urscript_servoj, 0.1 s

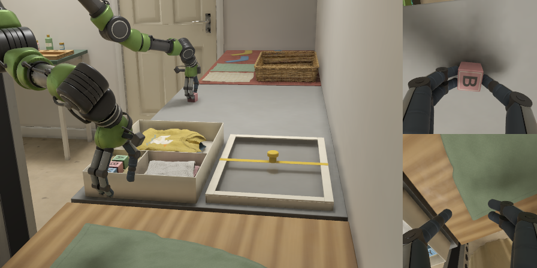R joints 35 40 50 39 -99 78, 606 -504 141, 0 0 -100, -34 -94 0, 61, tips 0 -39 145, 12 38 146, -12 39 146. L joints 48 32 45 -29 -46 -132, 465 701 33, 0 0 -100, 15 99 0, 33, tips 0 25 145, 12 -25 146, -12 -25 147. Torso joints 729. Base. Camera 1002 -1363 560, -22 92 -32, 97 23 -3
servoj([0.6121, 0.6906, 0.8723, 0.6807, -1.7351, 1.3627]) # right
rq_move(133) # right
set_thumb([0.000, -0.039, 0.145]) # right
set_index([0.012, 0.038, 0.146]) # right
set_middle([-0.012, 0.039, 0.146]) # right
servoj([0.8355, 0.5521, 0.7933, -0.5122, -0.8033, -2.2973]) # left
rq_move(188) # left
set_thumb([0.000, 0.025, 0.145]) # left
set_index([0.012, -0.025, 0.146]) # left
set_middle([-0.012, -0.025, 0.147]) # left
set_torso([0.729])
set_base([0.000, 0.000, 0.0000])

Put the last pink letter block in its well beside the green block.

servoj([0.6127, 0.6910, 0.8711, 0.6810, -1.7349, 1.3619]) # right
rq_move(132) # right
set_index([0.012, 0.039, 0.146]) # right
servoj([0.8140, 0.4735, 1.0353, -0.4520, -0.9506, -2.3913]) # left
rq_move(219) # left
set_thumb([0.000, 0.013, 0.141]) # left
set_index([0.012, -0.015, 0.143]) # left
set_middle([-0.012, -0.014, 0.144]) # left
set_base([0.000, 0.000, -0.0001])
